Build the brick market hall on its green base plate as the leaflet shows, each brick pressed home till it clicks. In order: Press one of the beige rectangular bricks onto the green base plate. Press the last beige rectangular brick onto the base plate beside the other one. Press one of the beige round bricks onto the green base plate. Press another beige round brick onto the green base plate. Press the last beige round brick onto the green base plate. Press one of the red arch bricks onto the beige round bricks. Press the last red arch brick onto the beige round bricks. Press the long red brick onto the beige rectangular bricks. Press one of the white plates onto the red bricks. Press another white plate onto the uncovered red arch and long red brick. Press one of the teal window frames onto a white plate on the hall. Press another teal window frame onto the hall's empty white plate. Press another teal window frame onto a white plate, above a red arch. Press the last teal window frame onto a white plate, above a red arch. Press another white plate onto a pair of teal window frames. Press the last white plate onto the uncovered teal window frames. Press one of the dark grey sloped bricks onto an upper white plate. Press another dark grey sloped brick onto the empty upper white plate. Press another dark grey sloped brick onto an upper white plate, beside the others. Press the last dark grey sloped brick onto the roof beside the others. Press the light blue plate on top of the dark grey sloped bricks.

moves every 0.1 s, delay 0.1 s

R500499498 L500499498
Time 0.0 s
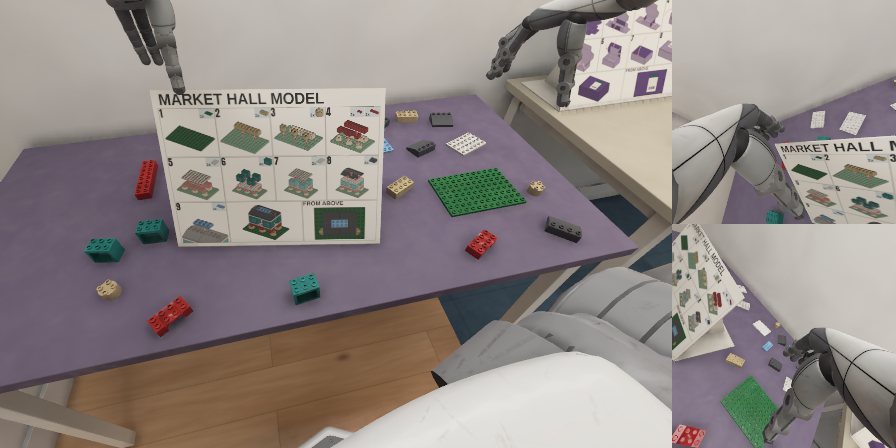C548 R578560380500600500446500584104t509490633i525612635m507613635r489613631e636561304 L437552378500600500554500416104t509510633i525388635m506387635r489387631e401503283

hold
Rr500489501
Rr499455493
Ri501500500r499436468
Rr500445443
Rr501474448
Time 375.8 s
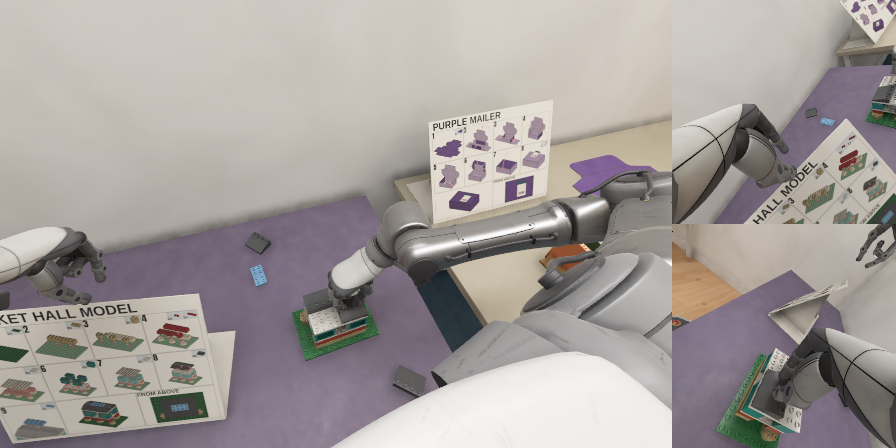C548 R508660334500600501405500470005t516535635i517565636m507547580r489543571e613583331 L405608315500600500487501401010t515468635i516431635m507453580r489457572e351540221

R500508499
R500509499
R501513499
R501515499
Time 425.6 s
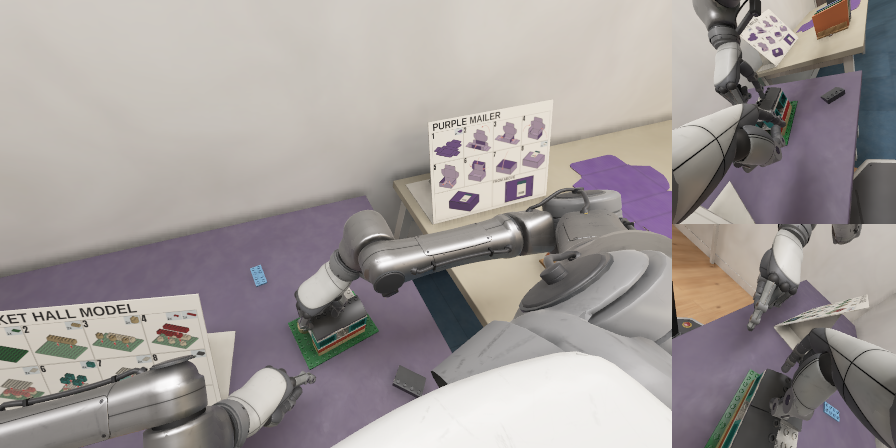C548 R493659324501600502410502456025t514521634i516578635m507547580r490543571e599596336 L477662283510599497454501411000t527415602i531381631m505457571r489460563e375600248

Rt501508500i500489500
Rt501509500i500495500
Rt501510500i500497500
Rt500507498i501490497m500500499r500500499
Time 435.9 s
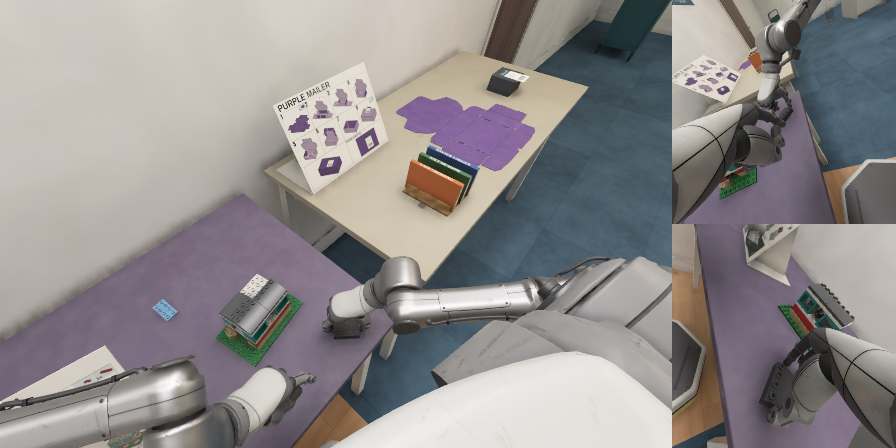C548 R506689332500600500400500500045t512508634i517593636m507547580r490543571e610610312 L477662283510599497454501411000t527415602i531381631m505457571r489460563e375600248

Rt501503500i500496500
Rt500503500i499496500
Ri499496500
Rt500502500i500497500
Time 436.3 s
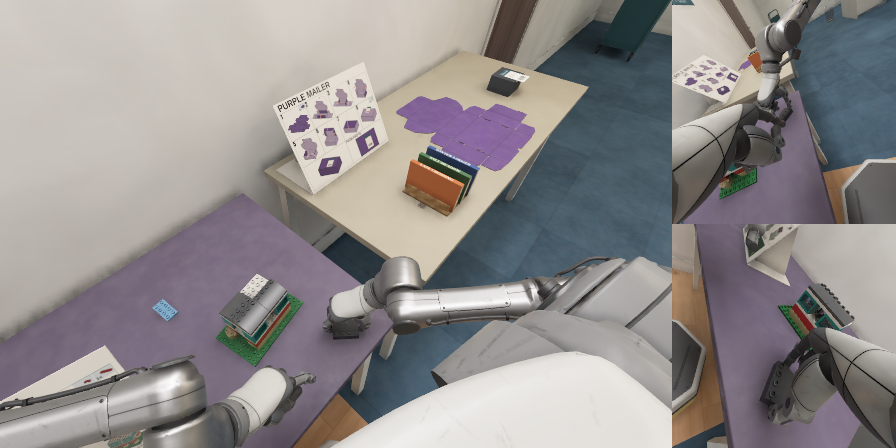C548 R506689332500600500400500500041t512511634i516589636m507547580r490543571e610610312 L477662283510599497454501411000t527415602i531381631m505457571r489460563e375600248

Rt500509499i501491499m500500498r500500498
Rt501516499i502485498m500500496r500500497
Rt501517499i502484498r500500497
Rt501518498i502482497m500500497r500500497
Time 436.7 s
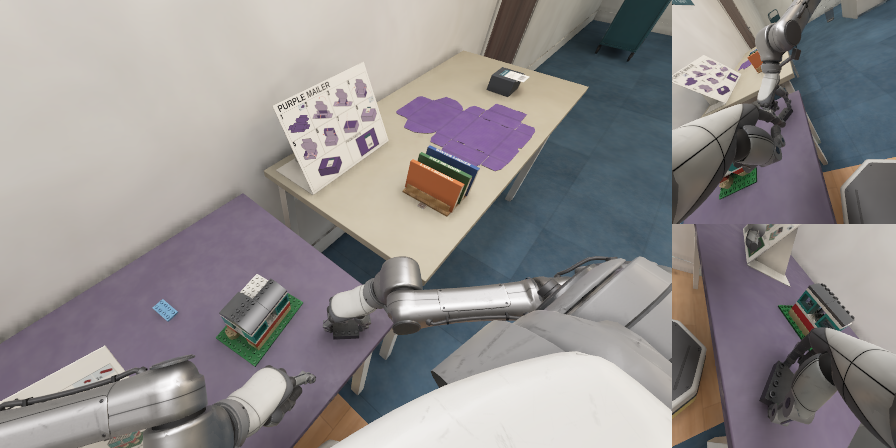C548 R506689332500600500400500500039t512512634i516587635m507547578r490543570e610610312 L477662283510599497454501411000t527415602i531381631m505457571r489460563e375600248

Rt500518498m500500497r500500497
R500497499t501518498i501483498m500500497r500500497
R500493499500499500500t501518498m500500497r500500497
R500486499500498500500t501518498m500500497r500501497
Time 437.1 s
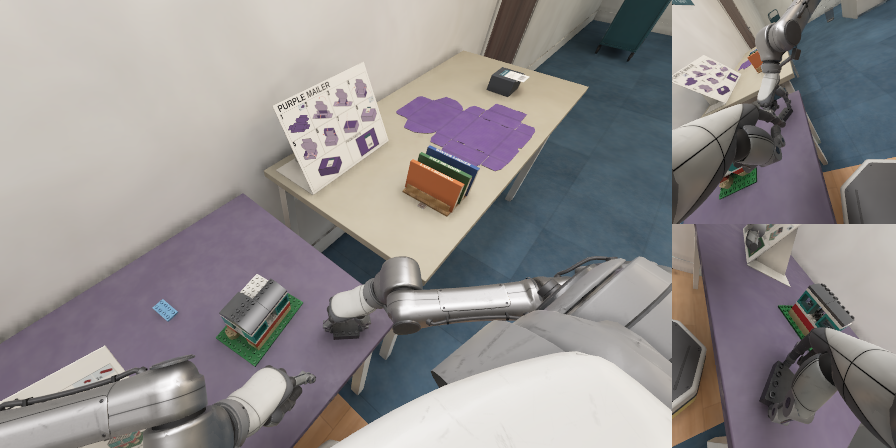C548 R506689332500600500400500500038t512512634i517586635m507547574r490544566e610610312 L477662283510599497454501411000t527415602i531381631m505457571r489460563e375600248

R500479499500497500500t501518498m500500497r500501497
R499469499500494500500t501518498m500500497r500501497
R496461500500491500500t501518498m500501497
R489459503500487500500t501517498r499501498
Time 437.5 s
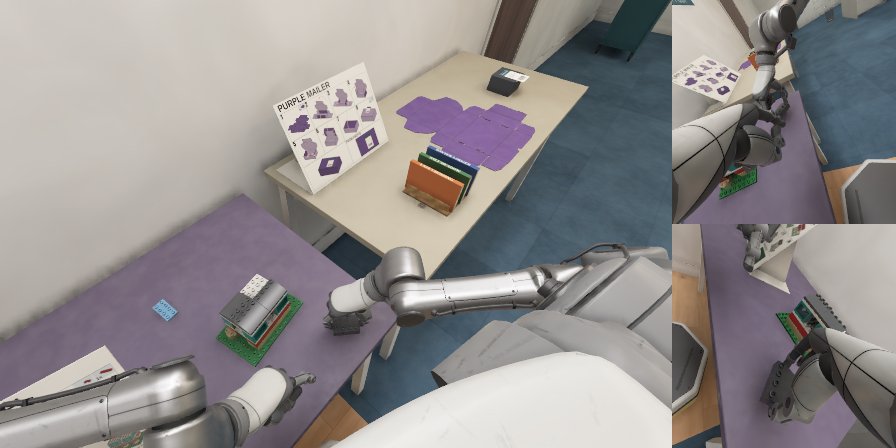C548 R506680332500600500400500494038t512513634i517587636m507547570r490545562e612604317 L477662283510599497454501411000t527415602i531381631m505457571r489460563e374600248

R481462507500485500500t501517498r499502499e483475540
R470468511500484499500t501517498m500501499e470484542
R460474514499483499500t501517498e459491543
R455478517499483500500t501517498
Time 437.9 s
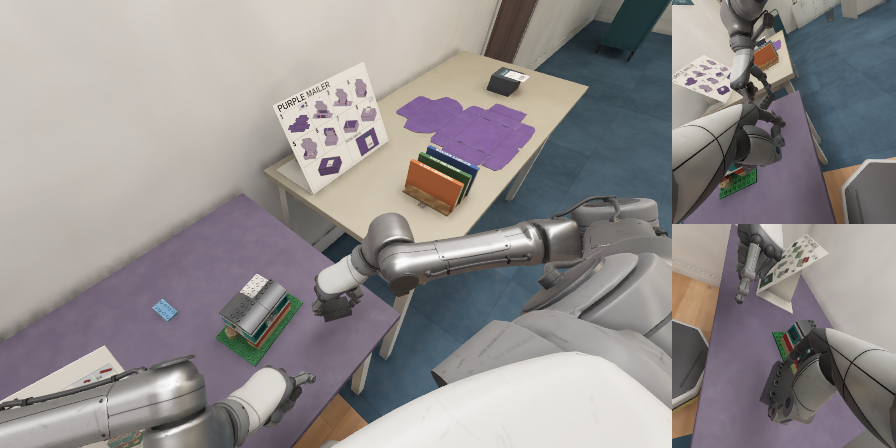C548 R498665335500600501403500474038t512513634i517587636m507548568r489546560e605594332 L477662283510599497454501411000t527415602i531381631m505457571r489460563e374600248

R453480518500483500500t501517498
R452480517500483500500t501517498
R452480517500483500500t501517498
R453481517500484500500t501517498
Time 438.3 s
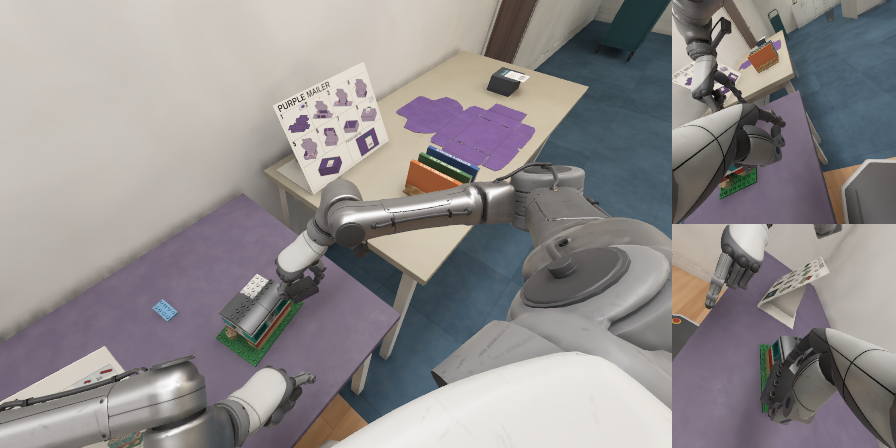C548 R478656343500600501413501450039t512513634i517587636m507549568r489547560e584591348 L477662283510599497454501411000t527415602i531381631m505457571r489460563e375600247

R455484517500484501500t501517498
R462492514500484501500t501517498
R471502510500484500500t501517498
R482510506500486500500t501517498
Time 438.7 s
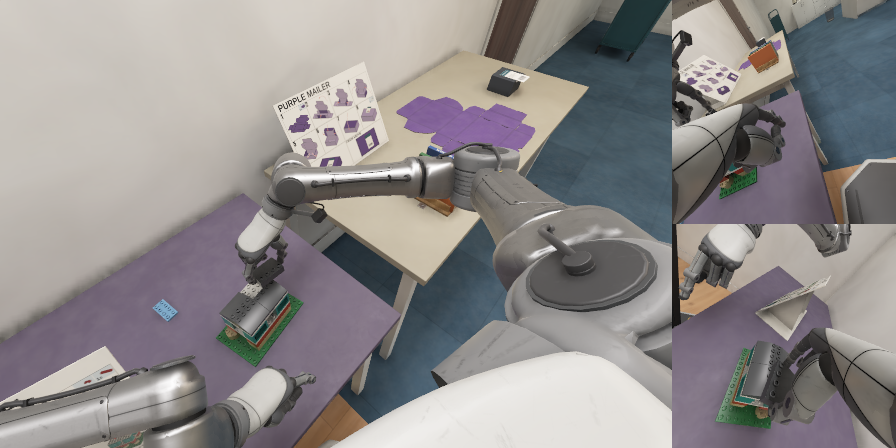C548 R460651350500600500428500430039t512513634i517587636m507549567r489547560e561589357 L478662282510599497454501411000t527415602i531381631m505457571r489460563e375600247

R491515502501488500500t501517498
R498513500501491500500t501517498
R500507499501495500500t501517498
R500502499500498500500t500517498
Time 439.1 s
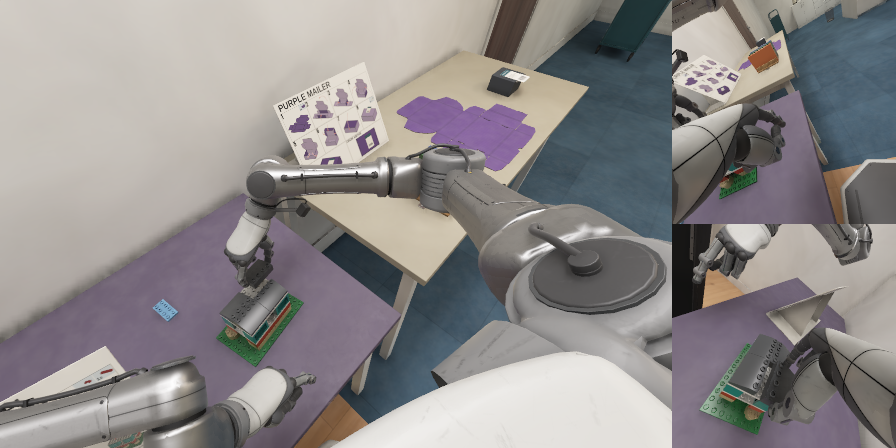C548 R455656352500600500442500418039t512513634i517587636m507549567r489547560e551591357 L478662282510599497454501411000t527415602i531381631m505457571r489460563e375600247

Rt500517498
Rt500517498
Rt500517498
Rt500517498
Rt500517498
Rt500517498
Rt500517498
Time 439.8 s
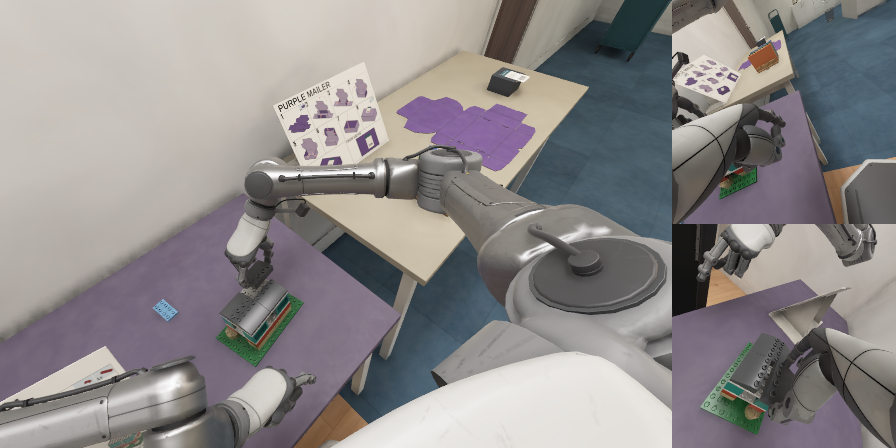C548 R454657352500600500444500417039t512513634i517587636m507549567r489547560e550591357 L478662282510599497454501411000t527415602i531381631m505457571r489460563e375600247

R501500499t500517498
R501504501t500517498
R501508502501501500500t500517498
R500513501t500517498
R500515500t500517498
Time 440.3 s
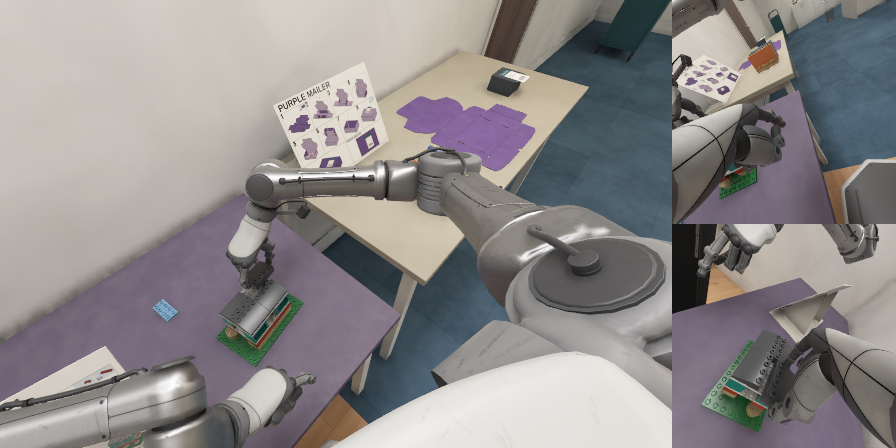C548 R455660353500600501443500418039t512513634i517587636m507549567r489547560e550592357 L478662282510599497454501411000t527415602i531381631m505457571r489460563e375600247

R501512499t500517498
R501506499t500517498
R500502499t500517498
Rt500513499i500487499
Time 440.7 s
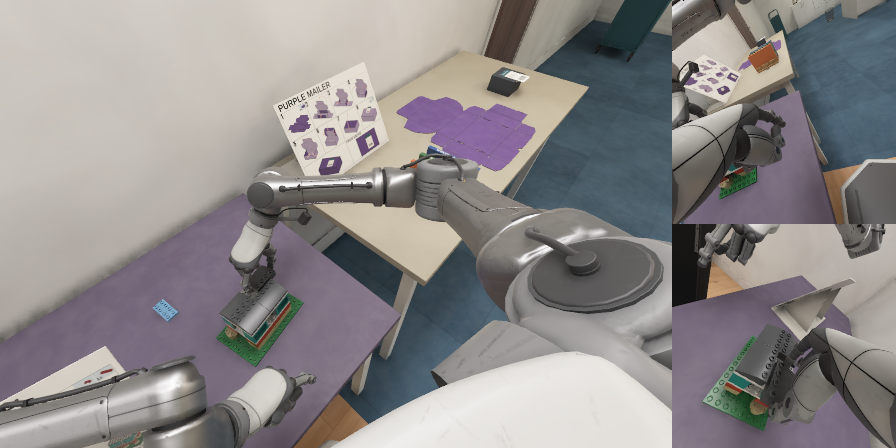C548 R455664353500600501443500418039t512513634i517587635m507549567r489547560e549595355 L478662282510599497454501411000t527415602i531381631m505457571r489460563e375600247

Rt500504500i500495500
Rt500499500i500501500
hold
Ri500501500
Rt500499500i500501500
Rt499497500i500503500
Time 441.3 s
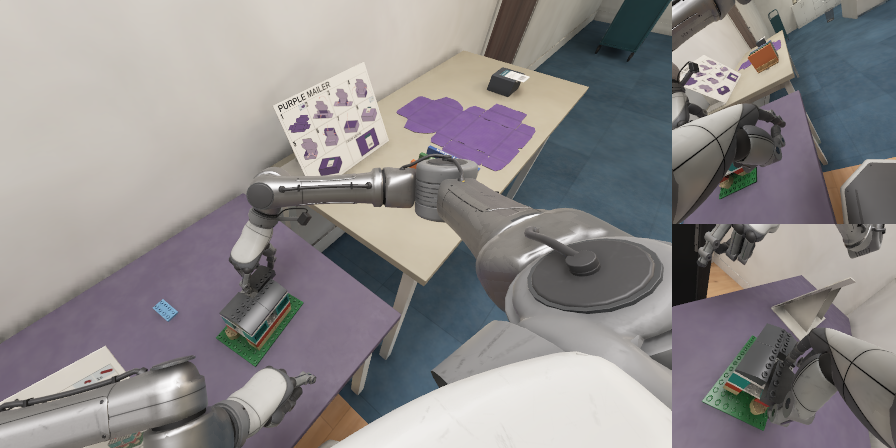C548 R455664353500600501443500418042t512510634i517589636m507549567r489547560e549595355 L478662282510599497454501411000t527415602i531381631m505457571r489460563e375600247

Rt499496500i500504500
Rm500500501r500499501
Rt500499500i500503500m500499506r500498505
Rt500501500m500498508r500499506
R501498500497500502500m500498508r500499506
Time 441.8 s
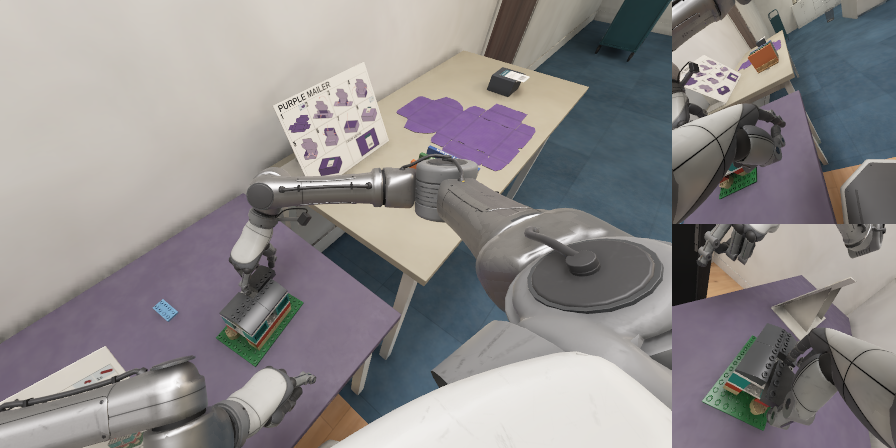C548 R455664353500600501443500418047t511507634i517593636m507548569r489546562e549595355 L478662282510599497454501411000t527415602i531381631m505457571r489460563e375600247

R501497500495500503500m500500506r501499506
R501497501492500505500m500500505
R502496502489500507500r500499503
R502496501490500507500
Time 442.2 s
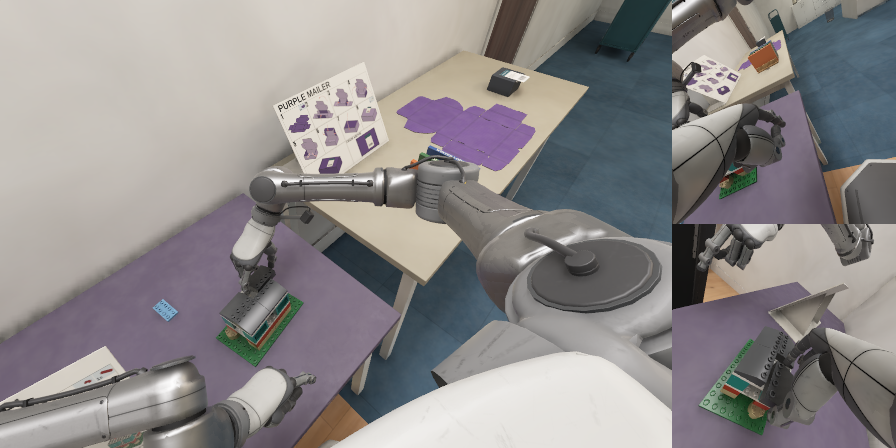C548 R455664354495600494443492418046t512508634i517594636m507547578r489544570e549596355 L478662282510599497454502411000t527415602i531381631m505457571r489460563e375600247

R501497501493500505500r500500501
R500499498
R499499496499500500500
R497499494
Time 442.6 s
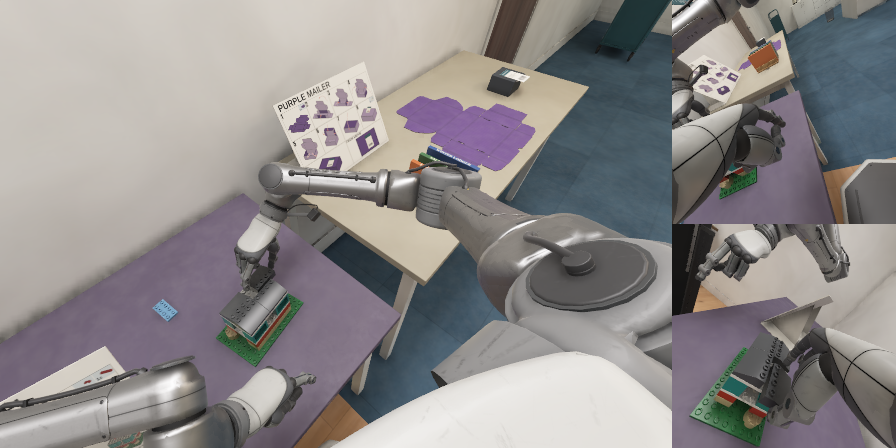C548 R455663354488598483444479420046t512508634i517594636m507547580r489544571e550598353 L478662282510599497454501411000t527415602i531381631m505457571r489460563e375600247

R497499493
R497499492
R497499492
R497499492
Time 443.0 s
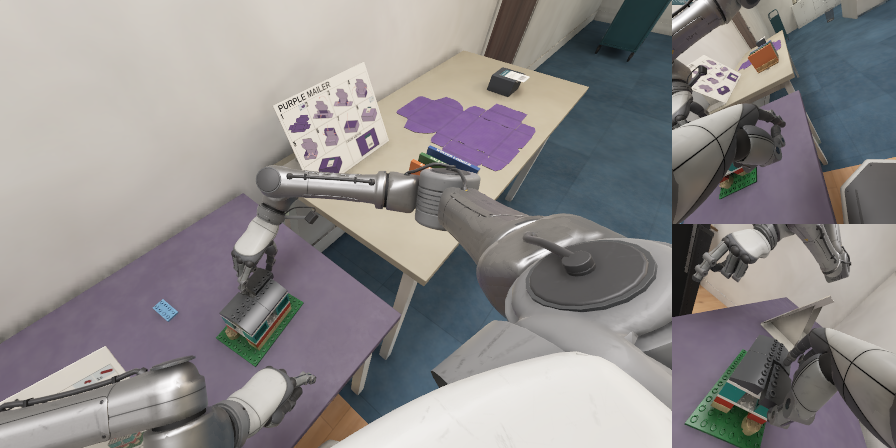C548 R454663351488598482444479420046t512508634i517594636m507547580r489544571e550599353 L478662282510599497454501411000t527415602i531381631m505457571r489460563e375600247

R497499492
R498499493
R499499495
hold
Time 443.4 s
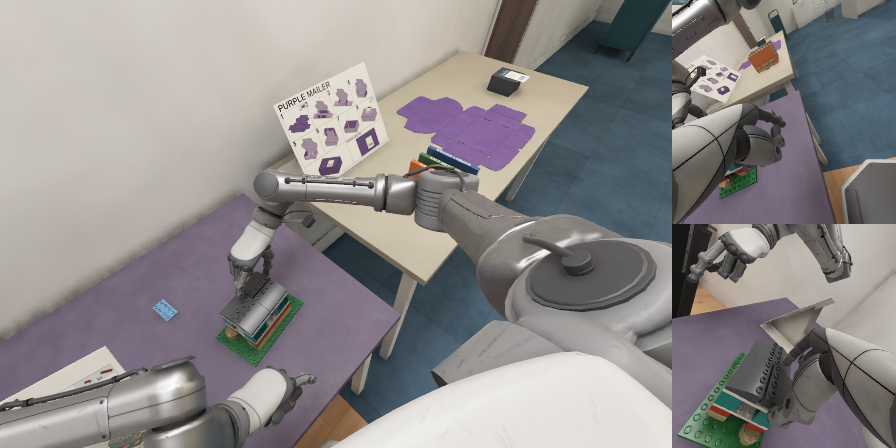C548 R452663349488598483444479420046t512508634i517594636m507547580r489544571e550599353 L478662282510599497454501411000t527415602i531381631m505457571r489460563e375600247

hold
R501499499
hold
R502499500
R502499501
hold
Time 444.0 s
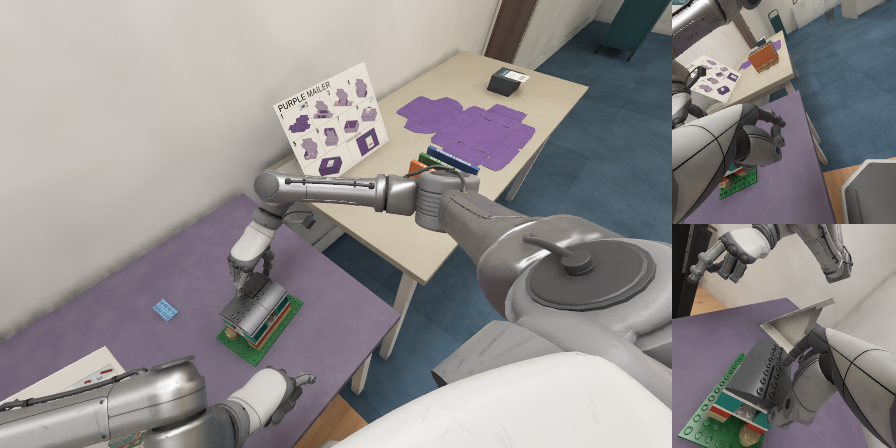C548 R453663348488598482444479420047t511507634i517594636m507547580r489544571e550599353 L478662282510599497454501411000t527415602i531381631m505457571r489460563e375600247

R500499500
hold
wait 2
R500496499
R500493499i499499500
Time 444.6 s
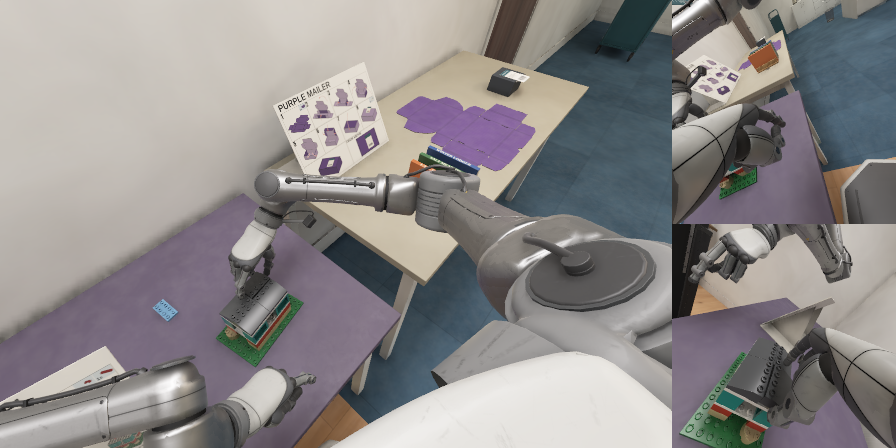C548 R453663349488598482444479420046t512508634i517594636m507547580r489544571e550599353 L478662282510599497454501411000t527415602i531381631m505457571r489460563e375600247

R499491498502500498500t501504500i500495500
R498491498505500497500t501507500i499492500e497490506
R496494497509500495500t502510500i500490500e494488507
R495497497511500493500t502510500i500489500
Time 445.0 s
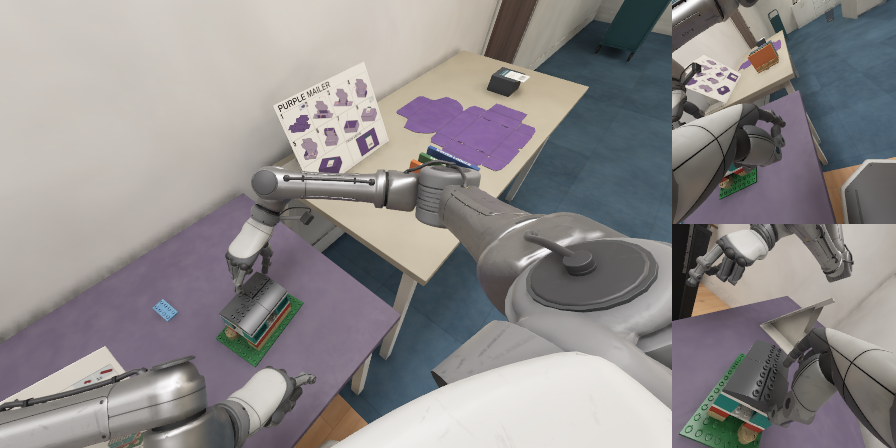C548 R452660349491599486444483419041t512511634i516589636m507547580r489544571e550597354 L478662282510599497454501411000t527415602i531381631m505457571r489460563e375600247

R495498496510500494500t501509500i500489500
R496498497507500496500t501508500i500488500
Rt501507500i500489500
R500499499501500499500t501508500i500494500
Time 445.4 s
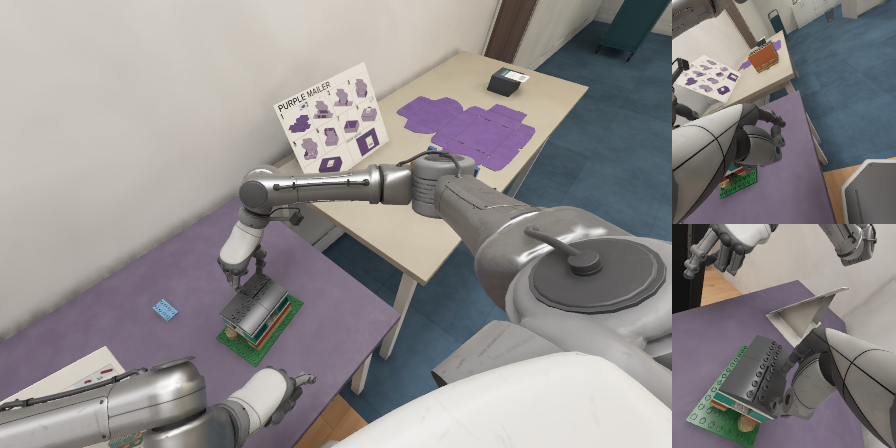C548 R451659349499600499443499418023t514522634i516576636m507547580r489544571e547593356 L478662282510599497454502411000t527415602i531381631m505457571r489460563e375600247

Rt501509500i500494499
Ri500497499
Rt500506498i502488497m500500499r500500499
Rt500499500i500500501m499500500r500499500
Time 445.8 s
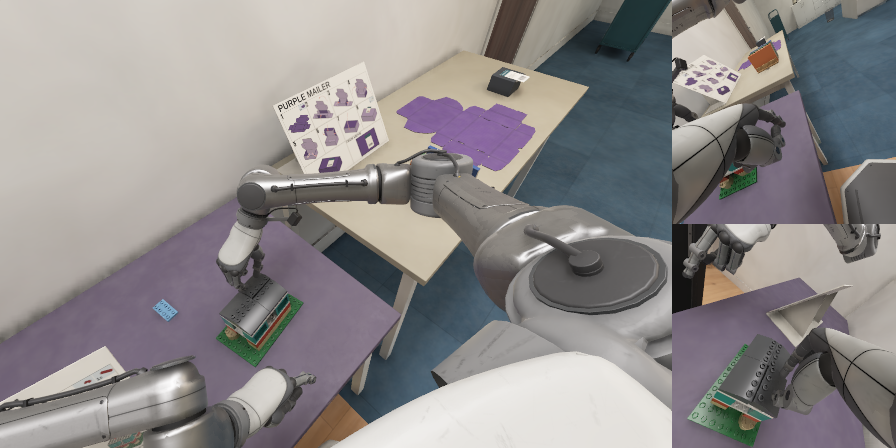C548 R450659349500600500443500418009t515531634i516568635m507547580r489544571e546593356 L478662282510599497454501411000t527415602i531381631m505457571r489460563e375600247

Rt500501501i500500501
Rr500500501
Rt501503500
Rt501512496i502488496m500500499r500501499
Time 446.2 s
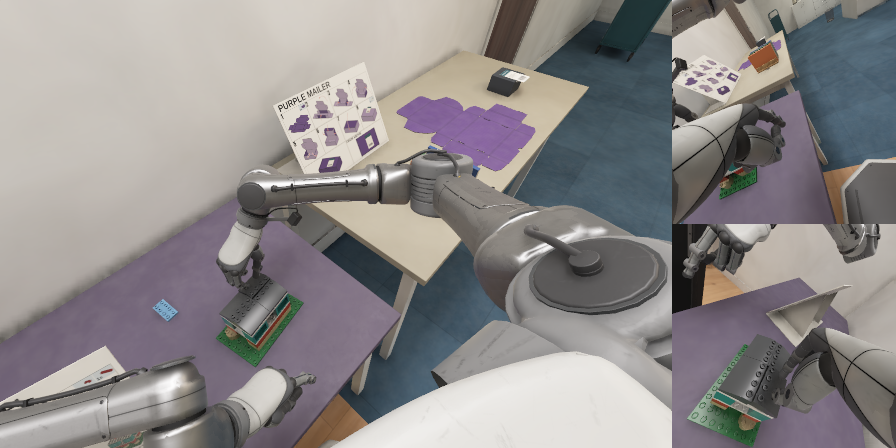C548 R450659349500600500443500418007t516533635i517566636m506547580r489543571e546593356 L478662282510599497454501411000t527415602i531381631m505457571r489460563e375600247

Rt501502500i499500500m501500500r499500500
Rr500499500
Ri499507502m500500501r500500501
hold
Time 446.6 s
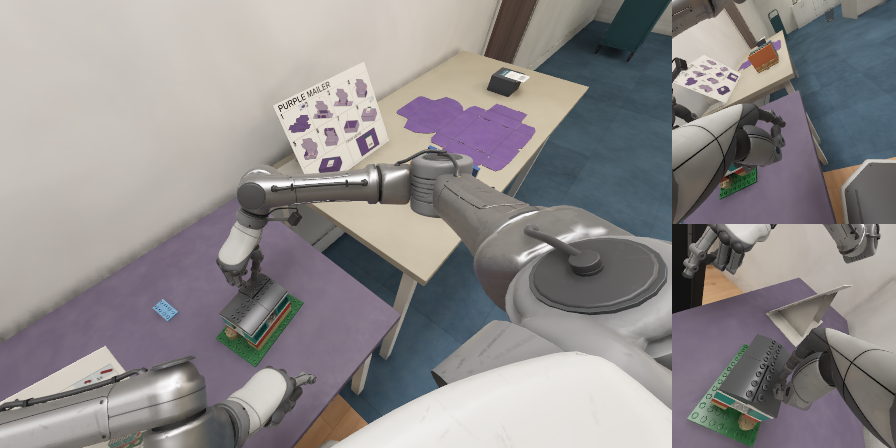C548 R450659349500600500443500418001t516537634i517563635m507547580r489543571e546593356 L478662282510599497454501411000t527415602i531381631m505457571r489460563e375600247

R501501499i500501500
R501503499
R500505499
R500505499
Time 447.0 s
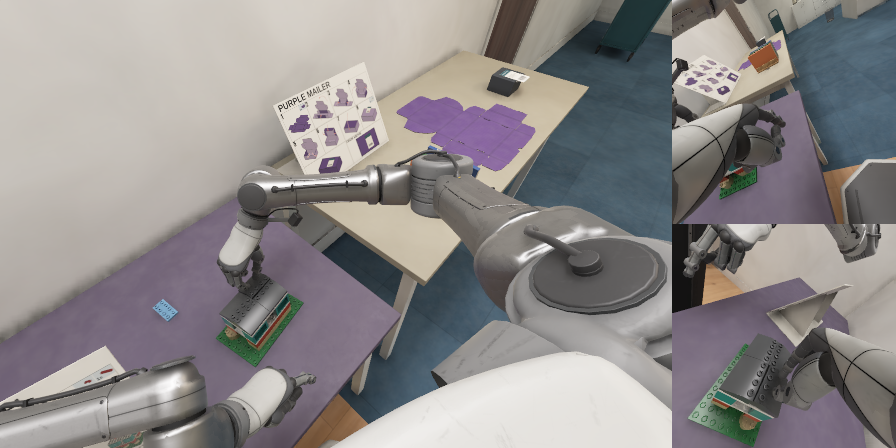C548 R451660349500600500443500418004t516536635i517565635m507547580r489544572e546593356 L478662282510599497454502411000t527415602i531381631m505457571r489460563e375600247

hold
R501504498
hold
hold
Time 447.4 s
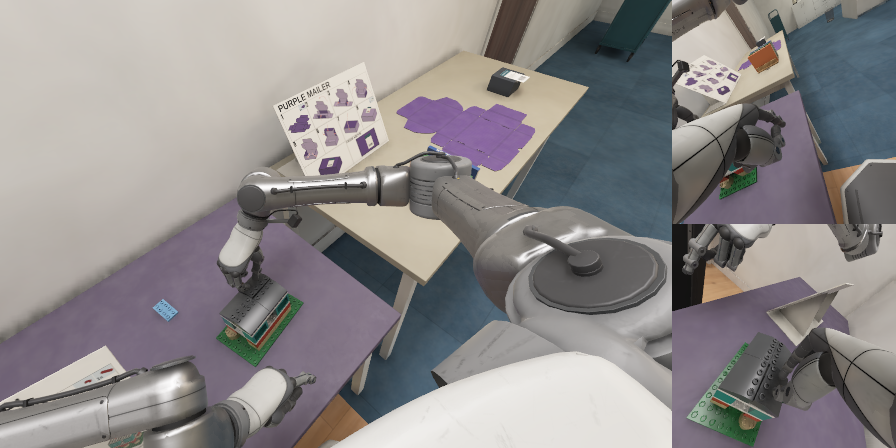C548 R450661349500600501443500418004t516536634i517565635m507547580r489544572e546594356 L478662283510599497454502411000t527415602i531381631m505457571r489460563e375600248

R502504498
R503504497t500499500
R503504496i499502501
R503504496
hold
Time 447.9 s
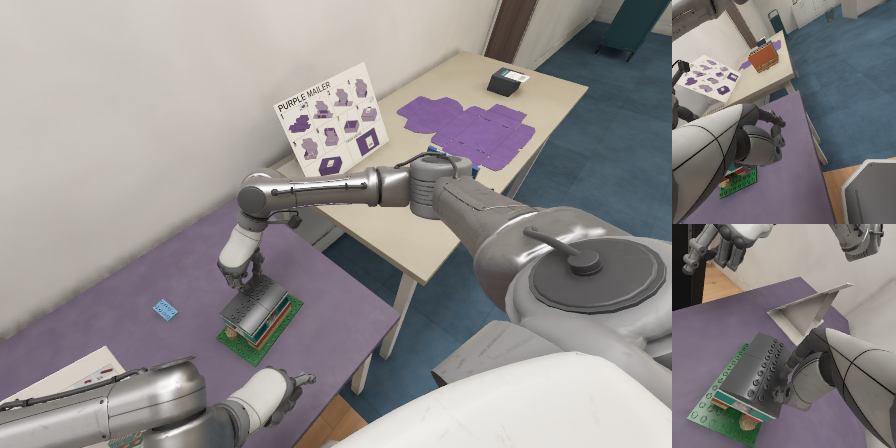C548 R450661348500600501443500418005t516535634i517565635m507547580r489544572e546594356 L478662283510599497454501411000t527415602i531381631m505457571r489460563e375600247

hold
Rt500501499
hold
Ri499503500
Rt500501500
hold
Rt500499500i500501500
Rt500503499i501496499m500500498r500500498
R502504498t500507498i501491497m500500496r500500497
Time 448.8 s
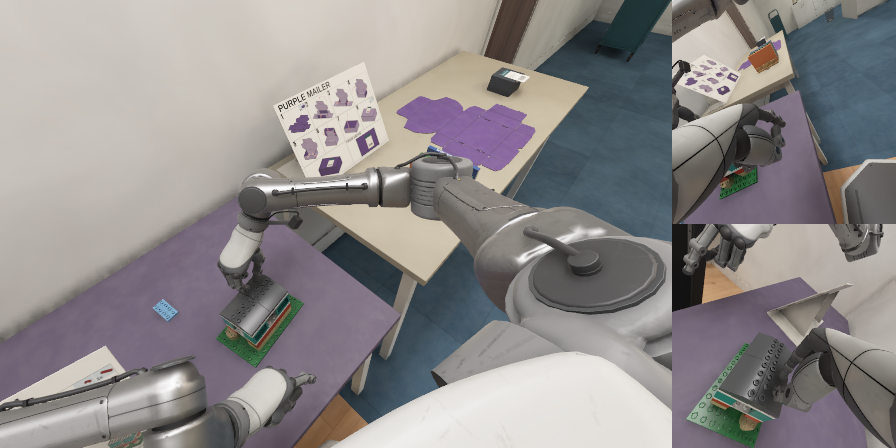C548 R451661348500600500443500418004t516536634i517565635m507547580r489544572e547594356 L478662283510599497454502411000t527415602i531381631m505457571r489460563e375600247

R502507498t501510498i502489497r500500497
R503511499t500510497i501491497m500500497r500500497
R502515498t500508498m500500497r500500497
R502516496t499494502i498511503m500500502r500500503
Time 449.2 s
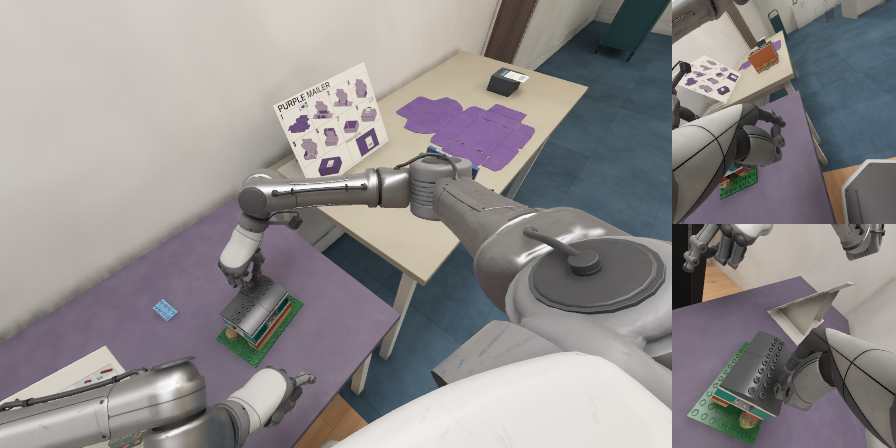C548 R450662349500600501443501418000t517541632i518555632m507547576r489544568e546594356 L477662283510599497454502411000t527415602i531381631m505457571r489460563e375600248

R502516496t498492504
R503516496t498491504i498513504m500500502
Rt498490504i498511503m500500502
Rt498489503i499509502m500500502
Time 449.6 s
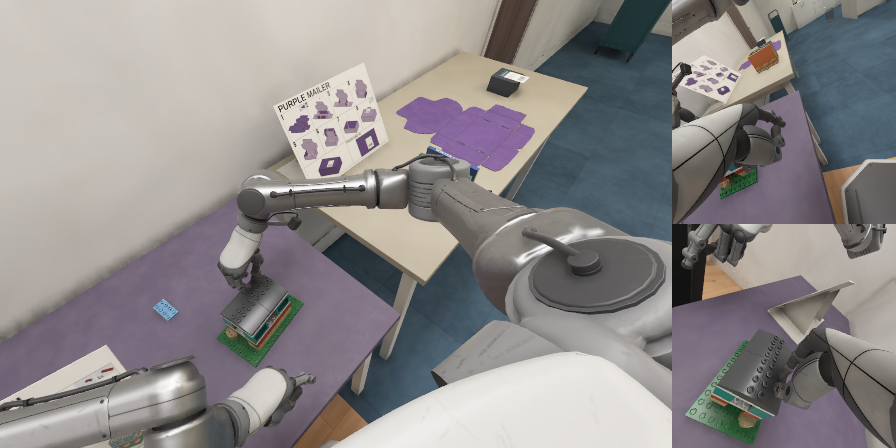C548 R450663350499600502443501418000t517541633i517562634m507547578r489544571e545595356 L477662283510599497454502411000t527415602i531381631m505457571r489460563e375600248

Rt498488503i499509502
Rt498487503i499508502
Rt498487503
Rt498488503i499507502
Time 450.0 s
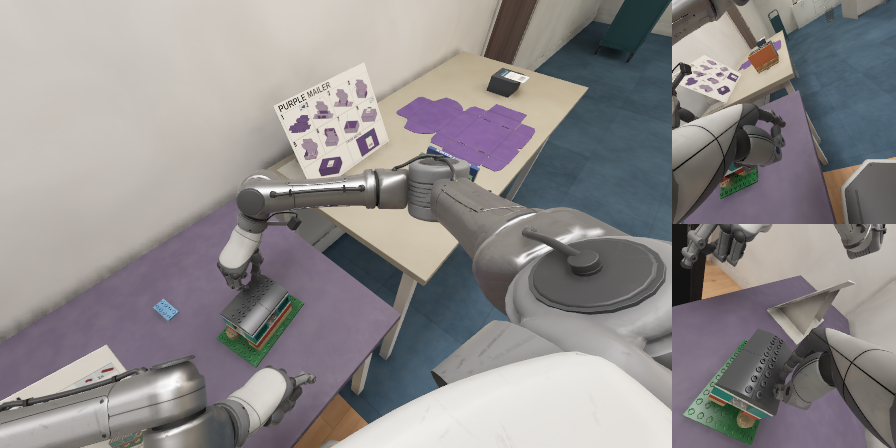C548 R450663350499600502443501418003t516537634i517566635m507547580r489544571e545595356 L477662283510599497454502411000t527415602i531381631m505457571r489460563e375600248

Rt498489502
R507515496t498490501i499506501
R507513496t498491501i499506501
R507510496
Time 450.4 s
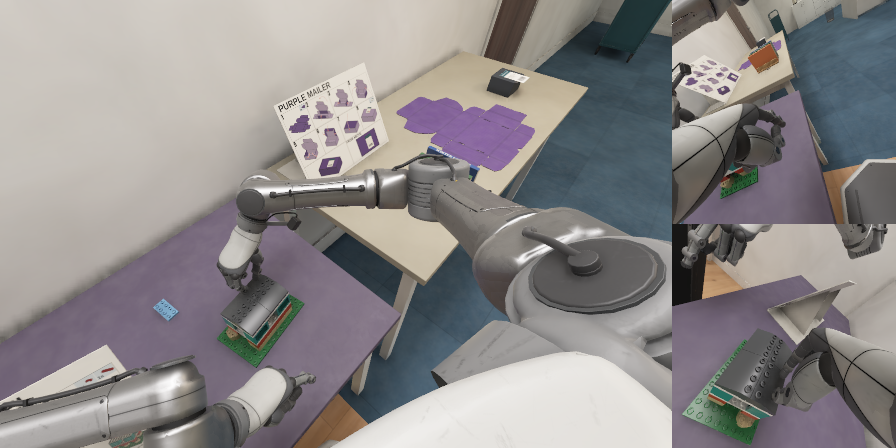C548 R450662349499600502443501418009t515532635i516568636m507547580r489544571e545595356 L477662283510599497454502411000t527415602i531381631m505457571r489460563e375600248

R507504497t499492501i499506501
R506497498
R504487498t499494500i499504500
R501478498t500501499i500499499
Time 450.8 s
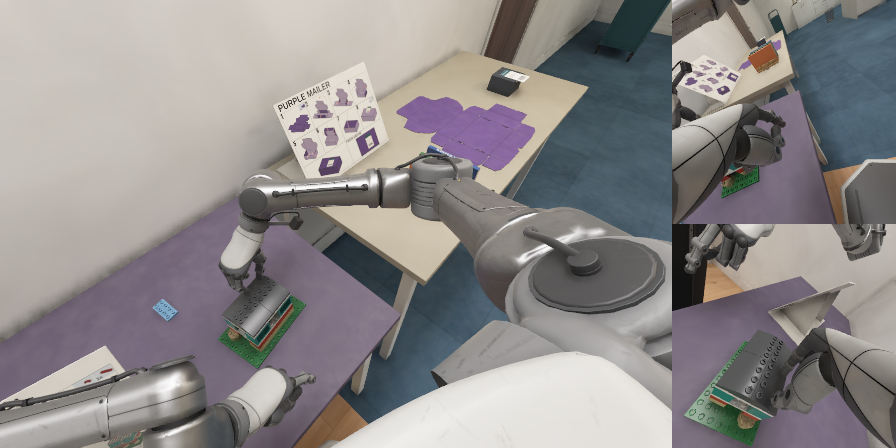C548 R451661348500600500443500418018t514525636i516573637m507547580r489544571e547594356 L478662282510599497454501411000t527415602i531381631m505457571r489460563e375600247

R500478499t501507499i500496499
R500485499t502508499i501496499
R500492499
hold
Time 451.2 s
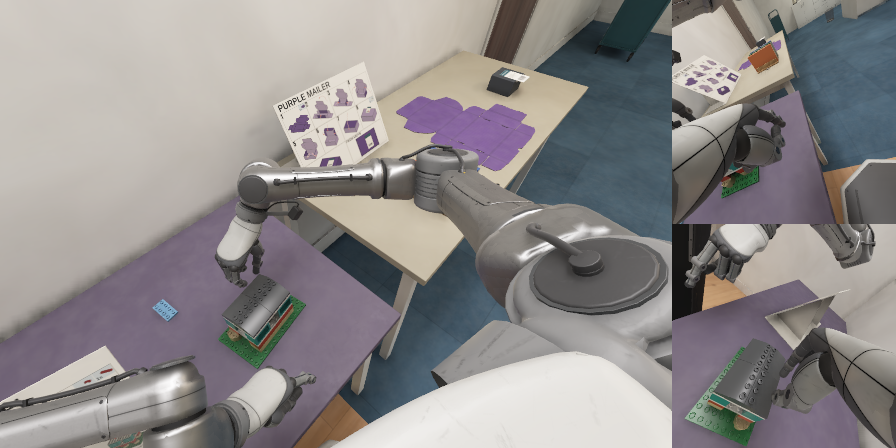C548 R451654348500600500443500418011t515531635i516569636m507547580r489544571e548591357 L478662283510599497454502411000t527415602i531381631m505457571r489460563e375600248

Ri500499500
hold
B499500501
B494500510
B485499527
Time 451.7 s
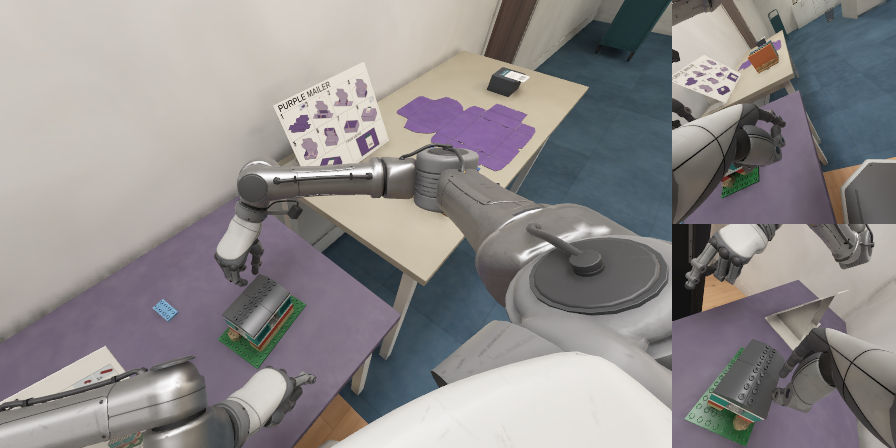C548 R451654348500600500443500418008t516533634i517568636m507547580r489544571e548591357 L478662282510599497454501411000t527415602i531381631m505457571r489460563e375600247

B475497545
B468496557
B466496561
B468497557
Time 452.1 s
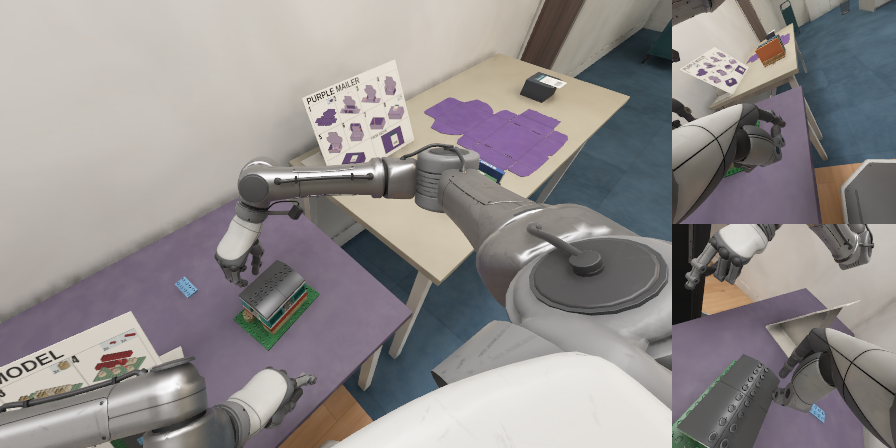C548 R452654347500600500443500418008t516533634i517568636m507547580r489544571e549591356 L478662282510599496454501411000t527415602i531381631m505457571r489460563e376600246

B474498548
B483498532
B493499513
hold
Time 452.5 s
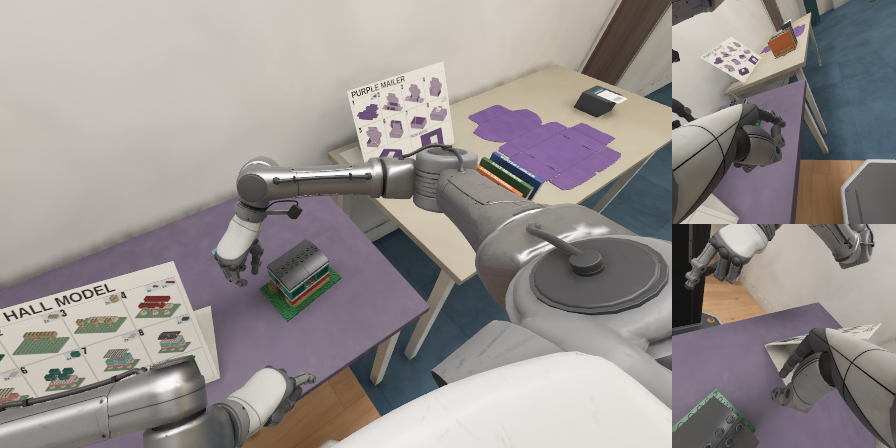C548 R451653349500600500443500418008t516533634i517568636m507547580r489544571e547591359 L477662283510599497454502411000t527415602i531381631m505457571r489460563e375600249

hold
hold
hold
hold
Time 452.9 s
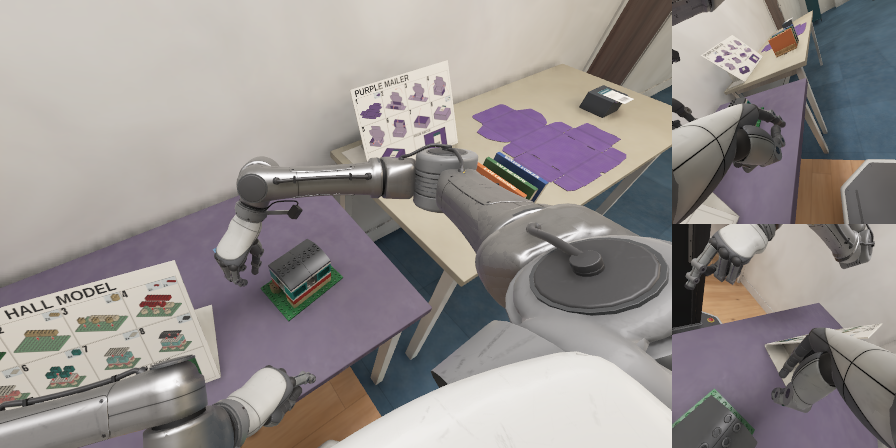C548 R451654348500600500443500418008t516533634i517568636m507547580r489544571e548591357 L478662282510599496454501411000t527415602i531381631m505457571r489460563e375600247

hold
hold
hold
Rt500499500i500503500
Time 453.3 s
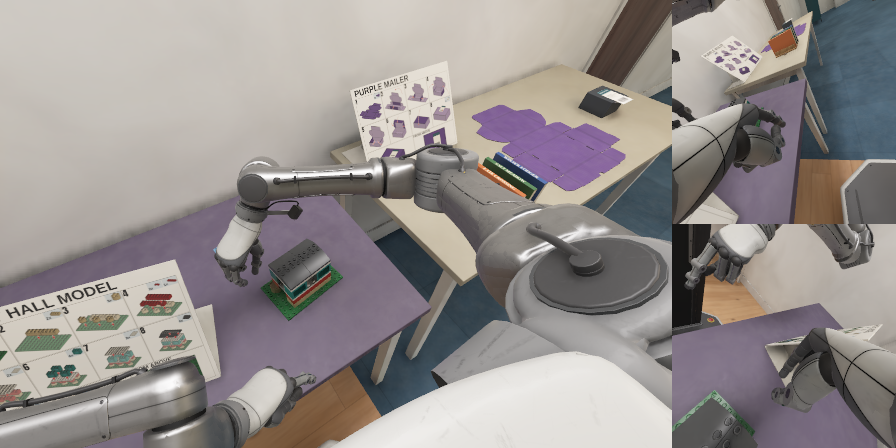C548 R451654348500600500443500418008t516533634i517568636m507547580r489544571e548591357 L478662282510599497454502411000t527415602i531381631m505457571r489460563e375600247

Rt498489502i499515502
Rt496473502i499529502
Rt494466500i499536499
Rt495467497i500528497
